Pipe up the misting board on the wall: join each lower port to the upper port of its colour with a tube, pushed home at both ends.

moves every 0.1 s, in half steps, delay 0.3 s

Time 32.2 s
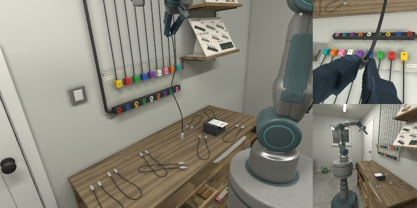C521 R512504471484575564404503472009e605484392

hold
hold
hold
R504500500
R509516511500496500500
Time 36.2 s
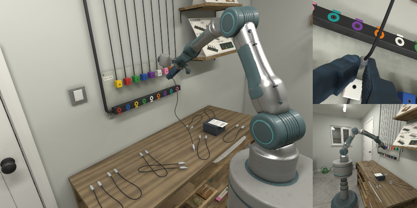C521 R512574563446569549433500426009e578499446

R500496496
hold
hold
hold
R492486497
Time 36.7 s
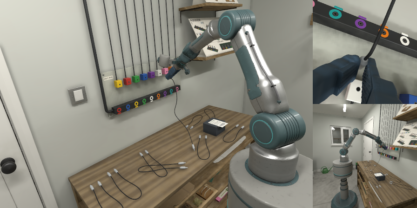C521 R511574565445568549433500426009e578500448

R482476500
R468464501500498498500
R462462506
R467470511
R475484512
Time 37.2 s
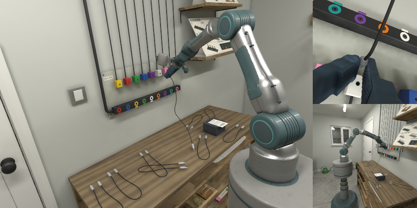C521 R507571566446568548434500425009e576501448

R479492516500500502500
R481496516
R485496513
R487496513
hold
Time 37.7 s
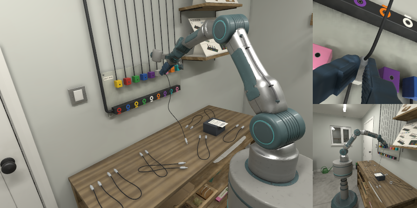C521 R501567569446569547434499425008e573504452

R489496511
hold
hold
R496496504
R500496498504500502511
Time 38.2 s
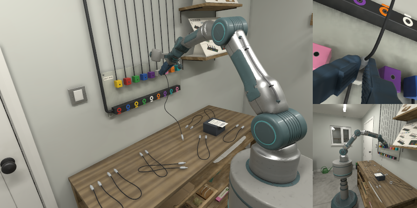C521 R500567570446570547434499425008e572506454

R502496498
hold
hold
R503498494
R505504489502502502500
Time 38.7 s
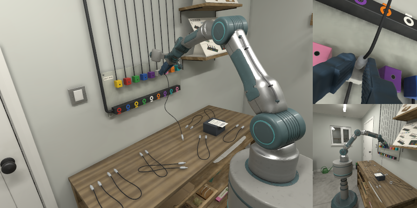C521 R500567570446569548434500425019e573505453

R507514487502506500500
R509518489500508500500
R507514491500506500500
hold
R502500496
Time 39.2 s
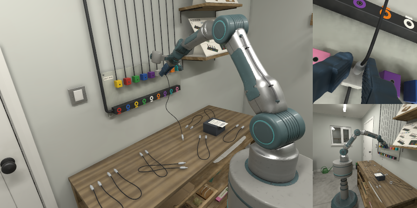C521 R502570569447569550431500427019e573503451

hold
R500498496500500500481
hold
hold
hold
hold
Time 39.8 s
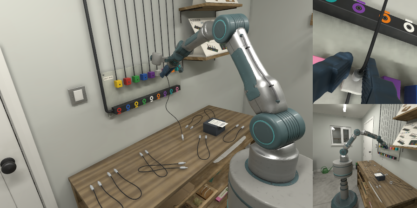C521 R502571569448569550431500428013e573503451

hold
R498496500
R493498507
R487498513
R480500520
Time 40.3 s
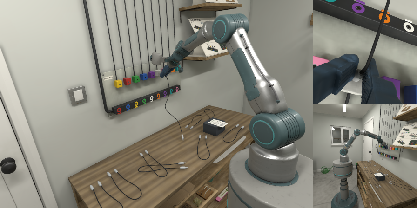C521 R502571569447569550431500428011e573503451

R474502527
R471504529
R472504527
R472506527
R478504520
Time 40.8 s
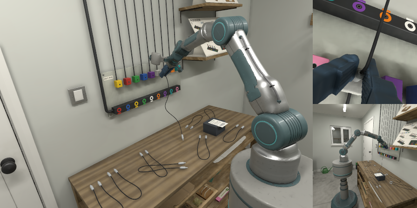C521 R501571570448569550431500428010e571506454

R491500507
R498498498
hold
hold
hold
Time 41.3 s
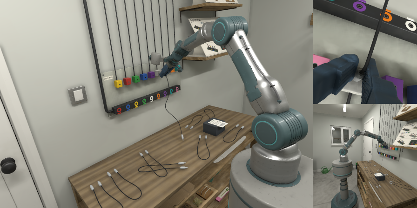C521 R501571570448569551430500429011e572505453

hold
R496498498500500500515
hold
hold
hold
hold
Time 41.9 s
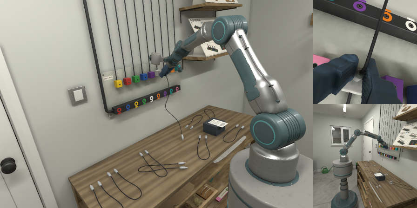C521 R501571570448569551430500429011e572504452

hold
hold
hold
hold
R503490492
R508484483
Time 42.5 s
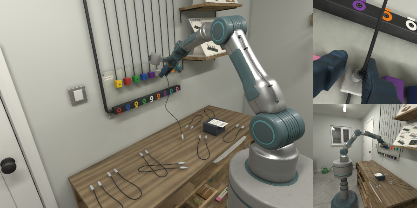C521 R501571570448569551430500428026e572504452

R519468472
R530458459500500500526
R547466445
R558486434498500496500
R565516427493500493500
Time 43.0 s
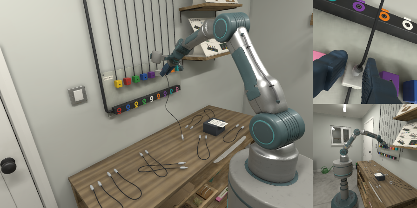C521 R504566566448569551430500428026e575500447

R565540425489500491500
R565556425489502489500
R565556425489502489500
R565556423491502489500
R567556425489502491500
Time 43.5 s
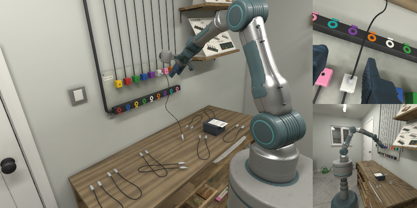C521 R520571548452574547430500429052e583492433

R565560427489500491500
R562564430489500489500
R556572434489502489500
R552578439489502489500
R545588447487502487500
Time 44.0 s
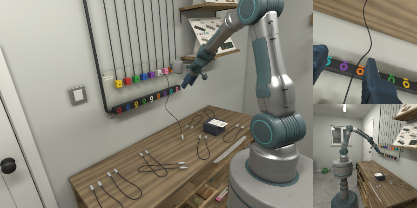C521 R537587530458581541429500429052e588488424

R538594456487502487500
R527602469489502489500
R518606478489502489500
R507608487489502489500
R499602494491502491500
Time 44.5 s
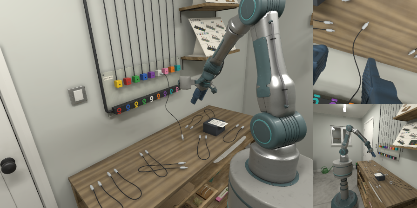C521 R547610519467588534428500431052e588490428

R496582500493500493500
R496554500495500494500
R498524498
R500506496
hold
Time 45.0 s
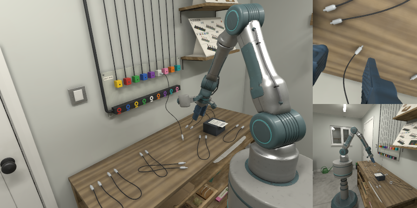C521 R547633518474593527427500431052e582498445

hold
hold
hold
R500496498
R498496496
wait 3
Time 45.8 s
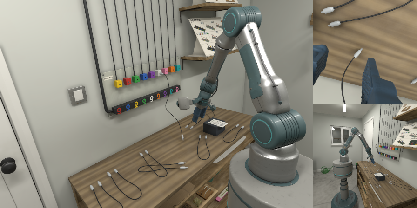C521 R547634518475593527427500432052e581498446

R504522502494504499477
R505548506485510495500
R505578512477516492500
R502588516473520491500
R496588520471520489500
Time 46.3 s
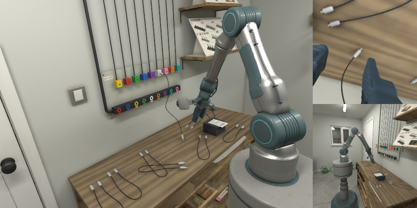C521 R548637518476594525426499433052e580501450

R487578527469520489500
R477564534469522487500
R470552541471522489500
R458538548471522489500
R451528555471522489500
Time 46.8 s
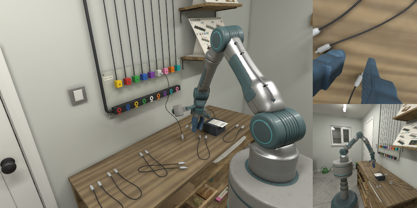C521 R546659524487599503415490448029e572520470

R444516562471520489500
R440508562473518491500
R447500553477516494500
R459496538485512495500
R478494520492506499500
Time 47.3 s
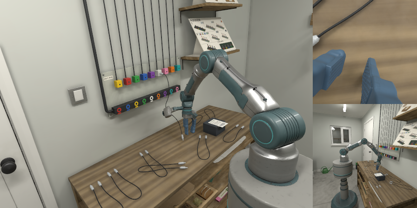C521 R534667538497597477406489468029e563548484

R490494505498502500500
hold
hold
R500498498
R500502496
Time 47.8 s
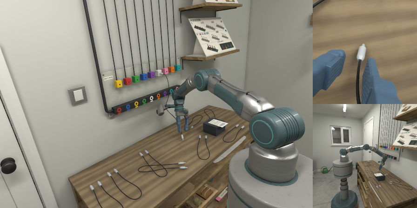C521 R527667546498594467403490476029e560562488

R499514494504500500500
R497528490506500501500
R497538486
R499538486504500502500
R499530488
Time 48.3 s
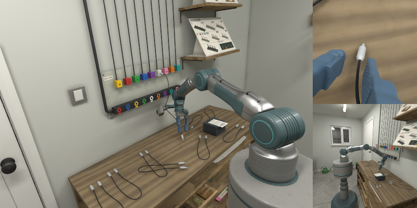C521 R527670545498595469403490476029e560562488

R499516492
hold
R500498496
hold
hold
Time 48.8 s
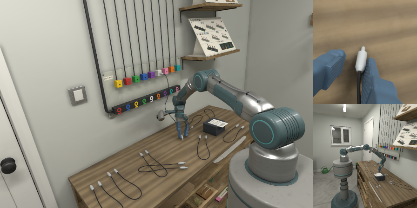C521 R526677543497596471404490476029e559563488

hold
hold
R500500498493492493500
R500502496489486485500
R500502496491488487500
